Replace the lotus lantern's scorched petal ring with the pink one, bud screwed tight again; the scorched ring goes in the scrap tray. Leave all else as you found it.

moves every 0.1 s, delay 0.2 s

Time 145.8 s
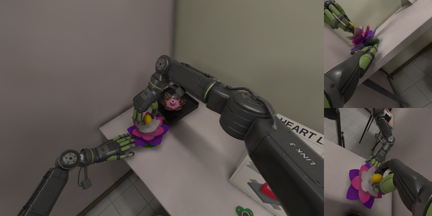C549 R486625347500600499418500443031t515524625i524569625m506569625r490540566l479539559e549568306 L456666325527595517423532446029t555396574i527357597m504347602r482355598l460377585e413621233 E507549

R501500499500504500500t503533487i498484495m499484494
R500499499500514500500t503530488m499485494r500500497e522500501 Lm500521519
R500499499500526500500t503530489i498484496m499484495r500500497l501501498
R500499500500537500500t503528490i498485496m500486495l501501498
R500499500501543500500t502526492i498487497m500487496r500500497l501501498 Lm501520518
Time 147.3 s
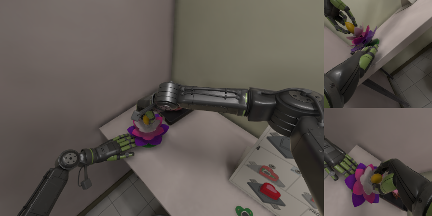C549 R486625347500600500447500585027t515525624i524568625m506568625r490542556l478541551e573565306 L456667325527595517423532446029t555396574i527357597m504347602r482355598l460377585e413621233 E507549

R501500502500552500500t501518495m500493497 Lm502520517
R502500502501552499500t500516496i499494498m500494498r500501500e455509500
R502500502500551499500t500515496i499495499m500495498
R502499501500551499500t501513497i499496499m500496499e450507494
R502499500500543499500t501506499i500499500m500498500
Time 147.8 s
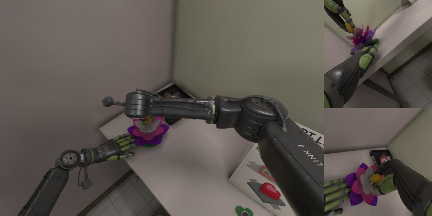C549 R486625347499600500528500596028t515524624i524566625m506567625r490543556l478541551e557570306 L456667325527595517423532445029t555396574i527357597m504346602r482355598l460377585e413621233 E507549

R502500500500532499500t501500500i500501500m500501500r500499500
R502500500500519499500t501498500i500503500m500503500
Rt501496500i500505500m500505500 Lm501521517
R501500500499493500500t502495500i500507500m500507500r500499502l500499501
R501499499499480500500i500506500r500499506l500498505e520495506
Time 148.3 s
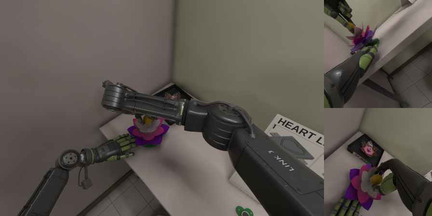C549 R486625347500600500577500564033t514521625i524568625m506569625r490542556l478541551e539573303 L456667325527595517423532445029t555396574i527357597m505346602r482355598l460377585e413621233 E507549

R501499499500467500500t501498500r500499506
R501500499500456501500r500499503l500499503 Lm501522518
R501499499499451501500t500501500m500501500r500500502l501500502e547492505 Lm501521518
R501499499499450500500r500500502
R500499499500450500500r500500502l501500502e542489500
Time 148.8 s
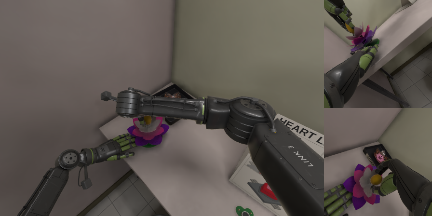C549 R486626347500600500531500595043t515517624i524575625m506575625r490541562l478539556e551571305 L456666325527595517423532445029t555396574i527357597m504347602r482355598l460377585e413621233 E507549

R500500499499449501500r500500502l500500502 Lm501522519
R500499500499452501500r500500502
R501499500499456501500e521486499
R501499500500459501500l500500501 Lm501521518
R500498500500464501500 Lm501521518
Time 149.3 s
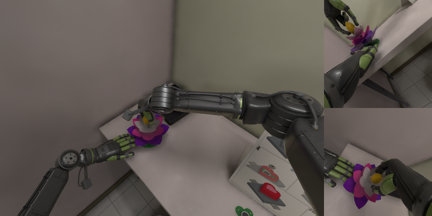C549 R486626347501600499443501582043t515518625i524575625m506576625r490541565l478539559e572566305 L456667325527595517423532445029t555396574i527357597m504347602r482355598l460377585e413621233 E507549

R500498500500466501500
R500498501500467501500
R500499500500466500500
R500499498499465500500e482509502
R500499498499462500500
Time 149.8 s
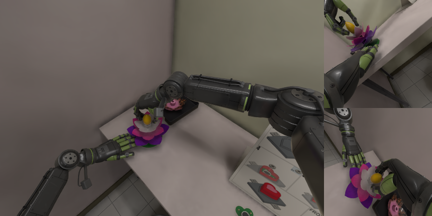C549 R486625347500600500404500529043t515518625i524575625m506576625r490541566l478539560e575564305 L456666325527595517423532446029t555396574i527357597m504347602r482355598l460377585e413621233 E507549

R500499500500457501500
R500500499500456501500t500505500i500496500m500495500
R500499499501464500500
R501499499501475500500t500505500i500496500m500495500
R502499499500488500500t500505500i500496500m500495500
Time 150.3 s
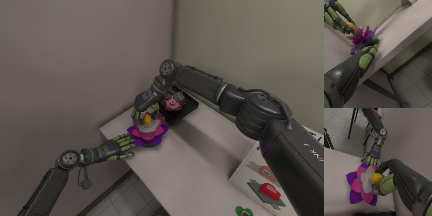C549 R486626347500600500412500452036t515521625i524572625m506572625r490541566l478539560e554569306 L456667325527595517423532446029t555396574i527357597m505347602r482355598l460377585e413621233 E507549

Ri500496500m500496500
Rt500504500i500496500
Rt500510497m500495498l501500499
R501499500501504500500t502521494i499491498m500490496r500500497l501500497
R501499500501513500500t502525492i498489497m500488495e522499502 Lm501522519
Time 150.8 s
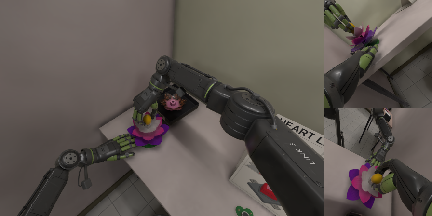C549 R486626347500600500418500443029t515525625i524569625m506569626r490541566l478539559e549568306 L456667325527595517423532446029t555396574i527357597m504347602r482355598l460377585e413621233 E507549

R501499500500525500500t502522493i498490497r500500497
R501499500500538500500i498489497m499488496r500500497l501500498
R501499500501544500500t501520494i499490497l501501498e547492498
R501499500501541500500t501519495m500489497r500500497l501501498
R501499501500536500500t501518495i499490498r500500497l500500498e522476500
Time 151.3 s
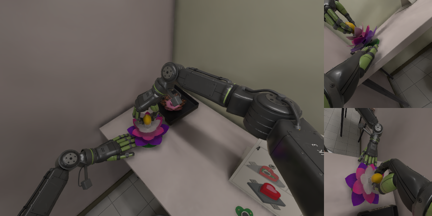C549 R486626347500600500401500484027t516527624i523569625m506568625r490541562l479539556e563569306 L456667325527595517423532445029t555396574i527357597m504347602r482355598l460377585e413621233 E507549

R501499501500535500500i499491498m500490497l500500498
R501499501500533500500t500516495i499492498m499491497r500501497l500500498e508483500
R501499500500532500500t500515496i499493498m499492497l500501498e504502499
R501500500500533500500t500514497m500493498e503517497
R502500501500538500500i499494499r499501499e496522498
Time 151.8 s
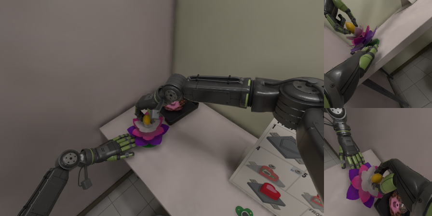C549 R486626347500600500412501547027t516526624i524568625m506568625r490541558l479540553e575558306 L456667325527595517423532445029t555396574i527357597m504347602r482355598l460377585e413621233 E507549

R502499501501543500500l500501499
R501499501501547500500r499501499
R501499501501550500500t499512497r500501499
R501499501501551500500t499511497i499495499m500494498e462509502
R501499501501551499500t499510497i499496499m500495498
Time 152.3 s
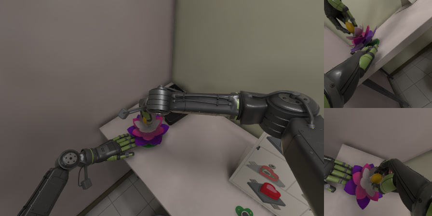C549 R486626347500600499470501595028t516525625i524568625m507568625r490542556l478542551e570566306 L456667325527595517423532445029t555396574i527357597m504347602r482355598l460377585e413621233 E507549

R502499501500551499500t500510498i499497499m500496499
R502499500500550500500t500509498i499498499m500497499e452506495
R502499500500543499500t500504500i500499500m500499500 Lm501522518
R502499499500533499500t501500500i500501500m500501500
R502499499500519500500t501498500i500503500m500503500
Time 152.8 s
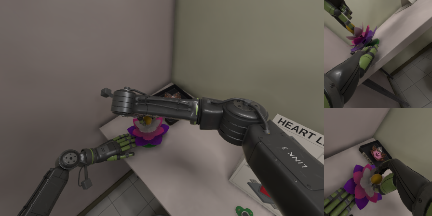C549 R486626347499600500560501580029t515524625i524567625m507567625r490543556l478542551e548572305 L456667325527595517423532446029t555396574i527357597m504347602r482355598l460377585e413621233 E507549

R501500499500507500500t501496500i500505500m500505500
R500500500500494500500t501494500i500507501m500508500r500498502l500499501
R500499500500481500500r500498506l501498505
R501499500500468500500t500498500i500503500r500500505l500499504 Lm501521518
R501499500500457500500t500501500r500499504l500499503e541492508
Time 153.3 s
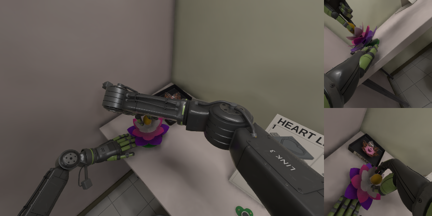C549 R486626347500600500568500573043t515517625i524574626m507575626r490541558l478541552e542573303 L456667325528595517423532446029t555396574i527357597m504347602r482355598l460377585e413621233 E507549

R501500499500451500500r500500502l500500502e546496505
R501500499499449500500r500500502
R500499500499449501500r500500502l500500502
R500498500499449501500r500500502
R500499499499452501500r500500502l500500502
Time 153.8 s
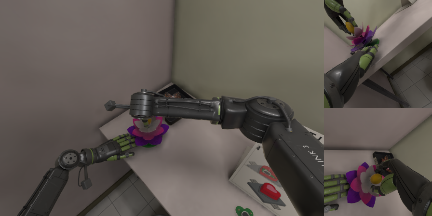C549 R486626347501600500486500599043t515518625i524575625m507576626r490541563l478540557e565570305 L456666325527595517423532446029t555396574i527357597m504347602r482355598l460377585e413621233 E507549

R501499499500455501500r500500502
R501499500500459501500l501500501
R500499500499462501500l501500501
R500499500499465501500
R500499500500464501500l500499501
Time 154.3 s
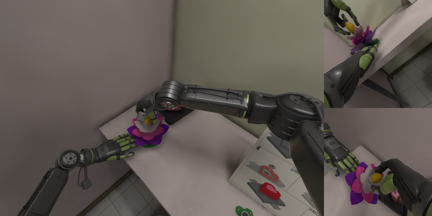C549 R486626347501600500422501563043t515518625i524575625m507576626r490541565l478540559e576567304 L456666325527595517423532446029t555396574i527357597m504347602r482355598l460377585e413621233 E507549

R500499499500464501500
R500499499500463500500
R500499499500460500500
R500499499500455500500e458500505
R500499499500457501500t500506500i500495500m499494500
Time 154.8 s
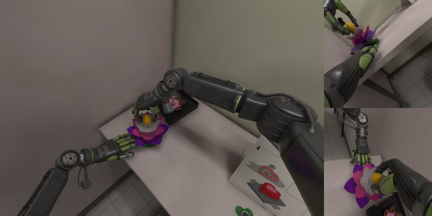C549 R486626347501600500400501500043t515518625i524575625m507576626r490541566l478539560e571570305 L456666325527595517423532446029t555396574i527357597m504347602r482355598l460377585e413621233 E507549

R500498499500466501500
R501499499500479500500t500506500i500495500 Lm501521518
R502498500501490500500t500505500i500495500m500495500
R502499500t500510497i499496499m500496498l501500499
Rt501520494i499492498m500491497r500500497l501500497
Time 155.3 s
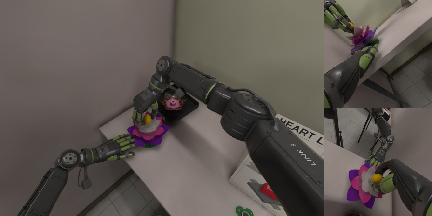C549 R486626347500600500418499443032t516523625i524570625m506570626r490541566l478539560e550569306 L456667325527595517423532446029t555396574i527357597m505346602r482355598l460377585e413621233 E507549

Rt501522493i498490497m500490496
R500499499500506499500t502528490i498486496m500486495r500500497l501500497e508498501
R500499499500515499500t503533487i498483495m500483493r500500497l501500497
R501499500500527500500t503534486
R501499500501540500500t504535485i498482494m499482493r500500497l500500498e550501498
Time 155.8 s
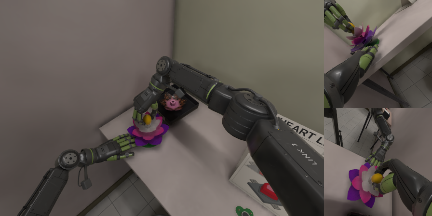C549 R486626347501600500414500448027t515527624i524568625m506568625r490540562l479539556e550569306 L456667324527595517423532446029t555396574i527357597m504346602r482355598l460377585e413621233 E507549

R501499500501544500500t503534486i497483495r500500497l500500498
R501499500500540501500t503532487i497484495m499483494
R500499501500538501500t502528490i497486496m500486495r500501498l500501498
R500499501500537500500t502525492i498487497m500487496
R500500501500536500500t502523493i498488497m499489496r499501498e509498498
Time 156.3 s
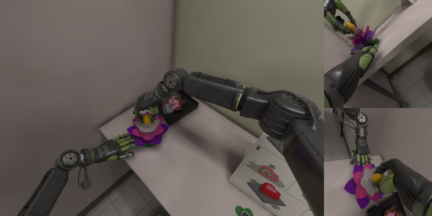C549 R486626347500600500403500522026t516527624i524568625m506568625r491540558l479539553e573566305 L456667325527595517423532445029t555396574i527357597m504346602r482355598l460377585e413621233 E507549

R500500501500536500500t501521493i498489497r499501499l500501499e503520495
R501500501500541499500t501520494i498491498m500491497e496532493
R502500502501546499500t501519495i499492498m500492497r500501499l500501499
R502500502501540500500t502521494i499490498m500490497r500502499l500501499
R502500502501530500500t502523492i498489497
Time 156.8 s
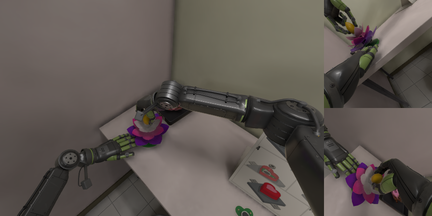C549 R486626347500600499436501576027t516526624i524568625m506568625r490542557l478541551e575572303 L456666325527595517423532445029t555396574i527357597m504347602r482355598l460377585e413621233 E507549

R502500502500520499500i498490497
R502500502500515499500t501523493
R502500502500517500500t502524492m500490496 Lm502522518
R502499502500521500500t502527491i498489497m500489496
R502499501500523499500
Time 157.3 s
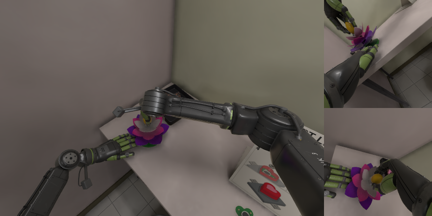C549 R486626347499600500480500598027t515525624i524567625m506567625r490543556l478542550e566577303 L456666325527595517423532445029t555396574i527357597m504347602r482355598l460377585e413621233 E507549

R503499501500524499500m500490496
R503499502500524499500e479499501
R503499501500524499500t503525492i499490497e479494502 Lm502521518
R503499501500523499500e478491503
R503499501500523499500
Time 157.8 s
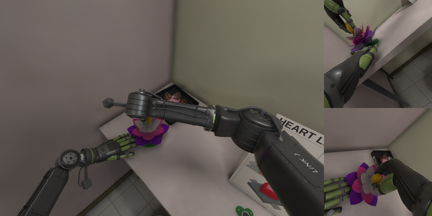C549 R486626347499600500519500598027t515525624i524567625m506567625r490543556l478542550e558578303 L456666325527595517423532445029t555396574i527357597m504347602r482355598l460377585e413621233 E507549

R503499501500524499500e477495499
R503499501500524500500t503524493i498491498e478491500
R503499501500524500500
R503499501500523499500e477492498 Lm501522519
R503499501500519499500t506523494i498492498m499491497e482489499
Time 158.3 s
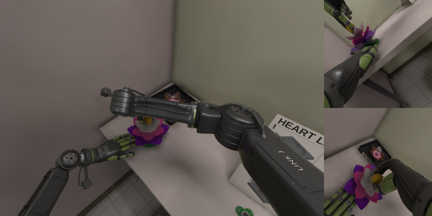C549 R486626347499600500559500581027t514525624i525566625m507567625r490543556l478542550e547575303 L456667325527595517423532445029t555396574i527357597m505346601r482355598l460377585e413621233 E507549

R503499500500514499500t507522494i498493498
Rt508521494i498494498m499492497
R503499500499503500500
Rt508520495
Rt508522494i498493498
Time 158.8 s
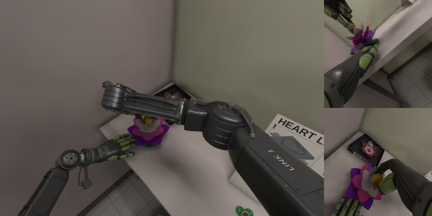C549 R486626347500600500577500564027t513525624i524566625m506568625r490543556l478542550e539573303 L456667325527595517423532445029t555396574i527357597m505346602r482355598l460377585e414621233 E507549

Rt508524493i498492498m500491497
hold
Rt506518495i499494498m500493497
Rt502506499i500498499m500498499
Rt500499500i500501500m500501500
Rt500497500i500503500m500503500
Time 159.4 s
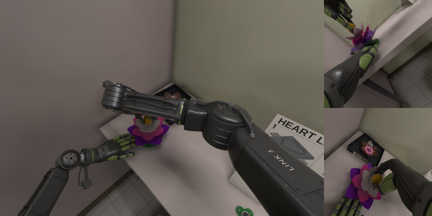C549 R486626347499600500577500564027t514525624i524566625m506568625r490543556l478542550e538573303 L456667325527595517423532445029t555396574i527357597m504346602r482355598l460377585e413621233 E507549

Rt500496500i500505500m500505500
Rt501494499i500508500m500507500r500498503l500499503
Rt502495499r500499503
Rt502498500r500498507l501498506
Rr500499504l501499503
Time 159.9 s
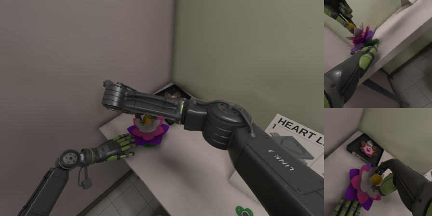C549 R486626348500600500577500563041t514518624i524573625m506574625r490542557l478541552e538572303 L456666325527595517423532445029t555396574i527357597m504347602r482355598l460377585e413621233 E507549

Rt500501500
R501499499500498500500t500501500r500500502l500500502
R501499500500490500500
R501499500500480500500r500500502
R501499500500468500500r500500502l500500502e531494507
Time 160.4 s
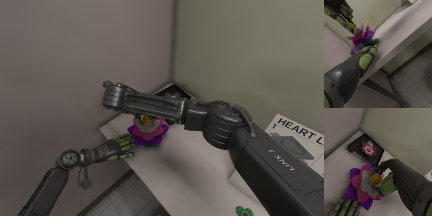C549 R486626347500600500575500566043t515517624i524576625m506576625r490541563l478539557e538572303 L456667325527595517423532445029t555396574i527357597m504347602r482355598l460377585e413621233 E507549

R501499500500460500500t500505500i499496500m500496500r500499502l501500502
R501499499500465500500 Lm501522519
R501499498500474501500i500496500m500496500
R500499499500486501500t499498500i500496500m500496500
Rm500496500
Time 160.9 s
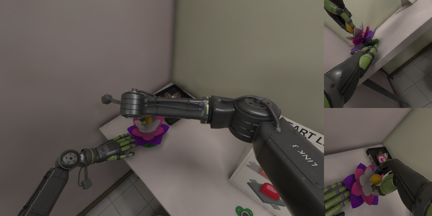C549 R486626347500600500526500597037t516520624i523572625m506572625r490540566l479539559e554570306 L456667325527595517423532445029t555396574i527357597m504347602r482355598l460377585e413621233 E507549

Ri500496500m500496500
Rt500506499i500499500m500499500
Rt502522495i499493498m500493497r500501498l500500498 Lm501522518
R502499499500501500500t500504500i500498500m500498500r500500501l500499500
R502499500500505500500t501507499i500497499m500497499r499500500
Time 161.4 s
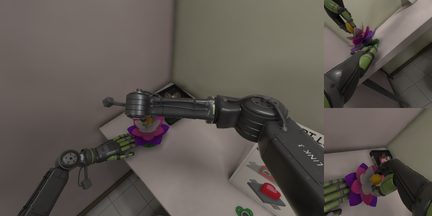C549 R486626347500600500518500598032t515521624i524568625m506567625r490540566l479539559e557570306 L456667325527595517423532446029t555396574i527357597m504346602r482355598l460377585e413621233 E507549

R502499501500510500500t502523493i499489497m499489496r500500498l500500499
R501499500500515500500t504540484i497482494m499482492l501500497
R501499499500520500500t505543481i497481493m499482492r500500497
R502499499500523499500t507543481i497479493m499481492r500500497l501501497
R502498499500524499500t509540483i497480494r500500497
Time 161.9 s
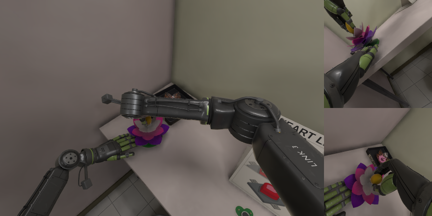C549 R486626347499600500535500594026t513524623i524565624m506565624r490540563l479539557e554571305 L456667325527595517423532446029t555396574i527357597m504347602r482355598l460377585e413621233 E507549

R503498499500524500500t510536486i497483495m500483493r500500497l500500498
R503499499500523500500t510531489i497486495m501486494r500500497l500500498
R502499498500519500500t509524493i498490497m501490496l500500498
R502499498500515500500t509517496i498493498m501493498r500501497l500501498e485496498
Rt509512498i498496499m500495499l500501498
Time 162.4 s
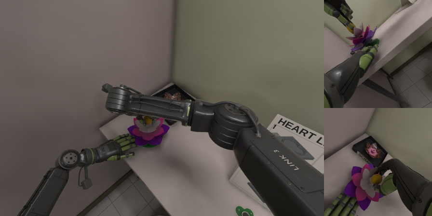C549 R486626347500600500570500571025t511524624i524565625m505564625r490540559l479540554e543574303 L456667325527595517423532446029t555396574i527357597m504347602r482355598l460377585e413621233 E507549

R501499499500503499500t510509499i498497499m500496499
Rm500497499r500501499l500501499
Rt509515497i499494498m500496498
Rt508522494i499490497m500493497r499502499
Rt508525493i499488497m500492497 L499506496
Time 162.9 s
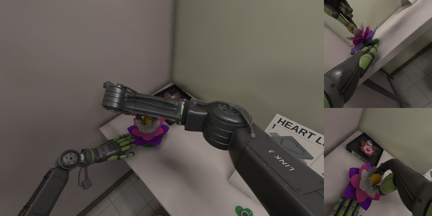C549 R487626347501600500577500564027t513523624i523566625m506564625r490541556l478541551e538573303 L456667325527595517423532445029t555396574i527357597m504347602r482355598l460377585e413621233 E507549

Rt508526492i498487496m500491496 L499503496m502521518
L498499496
Rt509525493 L497496495
Rt509524493i498488496m499492497 L493496492
Rt507519495i499491497m499494498 L488497489m502517513
Rt503507499i500496499m500498499 L483497487
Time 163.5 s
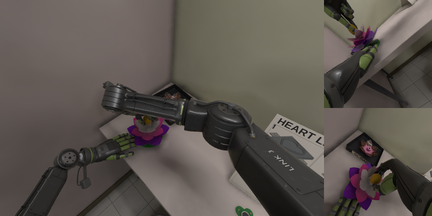C549 R487626347501600499577500564026t513524624i523566625m506563624r490543556l478541551e538573303 L455664324526595516422531445025t555396574i527357597m505354610r482355598l460377585e411620232 E507549

Rt499499500i500501500m501501500 L481494486m500497497e491493487
Rt498497500i499502500m501504500 L479492484499500502500m499494495
Rt499495500i499504500m500505500 L479487484m499489491
Rt500485500i500516500m500519500r500498503l501498502 L483478487498500502500m499488491
Rt501487500i500516500m500518501r500498506l501498505 L489471491497500504500m499488490
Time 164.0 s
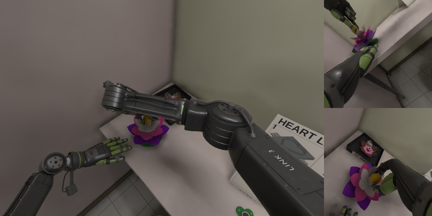C549 R487626347500600500577500564030t514522624i524568625m507565624r490543556l478541551e539573302 L447662317524596514421528445021t555396574i527357597m506363616r482355598l460377585e407616226 E507549

R501497499500499501500t501492500i500511500r500499504l501498505 L494464495496500505500m499492491
R501493499500497501500i500504500r500500503 L497461497496500505500m499497496
R501488499500494500500r500500502l500500502 L499464497497500504500m500498497
R501483499500491500500l500500502e509485506 L499470497497500504500
R502479498501488500500r500500502e514478508 L499478498498500503500
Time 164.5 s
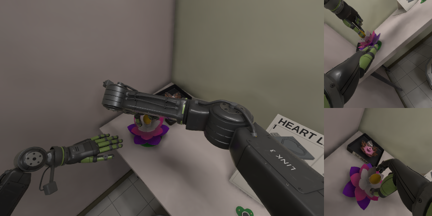C549 R487624347500600500575500566060t515509624i523584625m507584625r490541561l479539556e541572303 L441644313517598509420519443029t555396574i527357597m504348603r482355598l460377585e396607225 E507549

R504477497502486500500t500496500i500504500m500505500r500500502l501500502e518481507 L500486499499500502500
R507480494503485500500t500484500i500516500m500517500r500500502e522486506 L501493499
R510484491504485500500t500480499i500518500m500521500r500500502l500500502 L501497499
R513489488505485500500l500500501
R515492486507485501500i500507498
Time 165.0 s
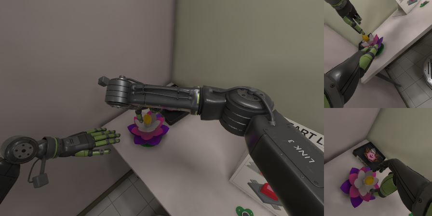C549 R488615346500600503559498581072t515504625i523590626m507590626r490541564l479539559e549564306 L440636312513599506419514443029t555396574i527357597m505347602r482355598l460377585e393605227 E507549

R517495485508485501500i500503499
R518495484508485500500r500499501
R518495484508484500500
R517495484507484501500
R517495484507485500500e532493494
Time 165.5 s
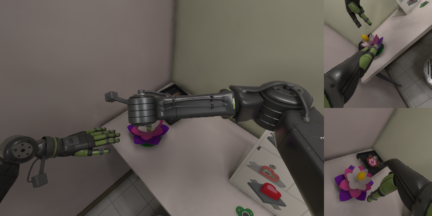C549 R496611339497599516533486593096t515488623i523604625m507606625r490541566l478539560e566561307 L440635312513599506419514443029t555396574i527357597m505347602r482355598l460377585e393605228 E507549

R518495485508485500500e531492492
R517496485508485501500e533494490
R516496485507486501500e531494489
R514496487506488500500
R511497490504491500500
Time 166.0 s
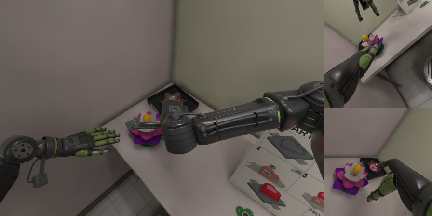C549 R505608332489595528505472596096t515488623i524605624m507606625r490540566l479539560e585558303 L440635312513599506419514443029t555396574i527357597m505347602r482355598l460377585e393605227 E507549

R507498494503494500500
R505498496502496500500
hold
hold
hold
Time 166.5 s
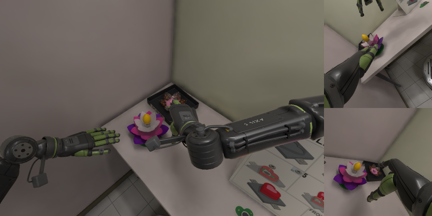C549 R510607327484593534490465593096t515488623i524605624m507606625r490540566l479539560e595556298 L440635312513599506419514443029t555396574i527357597m505347602r482355598l460377585e393605228 E507549

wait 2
L502499499
L503499499
hold
L501498499
hold
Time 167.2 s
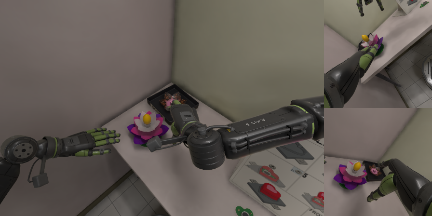C549 R509607327484593533490465593096t515488623i524605624m507606625r490540566l479539560e595556298 L440636312513599506419514443029t555396574i527357597m505347602r482355598l460377585e393605228 E507549

hold
hold
hold
hold
hold
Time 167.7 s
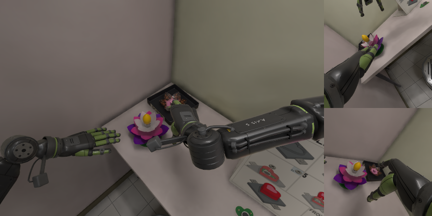C549 R509607327484593533490465593096t515488623i524605624m507606625r490540566l479539560e595556298 L440635312513599506419514443029t555396574i527357597m505347602r482355598l460377585e393605228 E507549

hold
hold
hold
hold
hold
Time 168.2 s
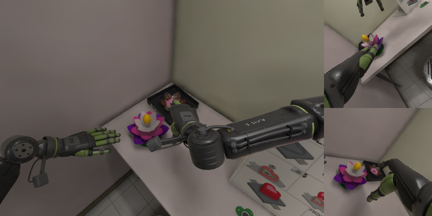C549 R509607327484593533490465593096t515488623i524605624m507606625r490540566l479539560e595556298 L440635312513599506419514443029t555396574i527357597m505347602r482355598l460377585e393605228 E507549

done
